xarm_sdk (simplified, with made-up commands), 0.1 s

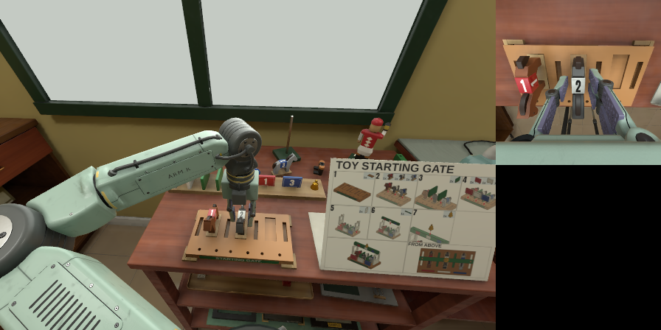R 584 50 76, 0 0 -100, 1 -100 0, 36. Base. Camera 242 7 530, 78 6 -62, 8 -100 0
arm.set_servo_cartesian([583.6, 49.7, 75.8, -179.8, 0.0, 0.4])
arm.set_gripper_position(253)
base.move(0.0, 0.0, 0.0)

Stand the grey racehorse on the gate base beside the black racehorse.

arm.set_servo_cartesian([585.8, 47.9, 97.8, -179.8, 0.0, 0.9])
arm.set_gripper_position(272)
base.move(0.2, -0.1, 0.0)
